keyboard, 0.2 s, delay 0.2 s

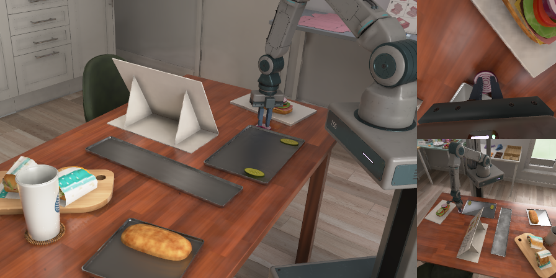R 238 700 1534, -1 100 0, 98 1 18, 17. Base. Camera 717, 2 45 89, 100 -5 0

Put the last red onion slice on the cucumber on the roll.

> d5 w9
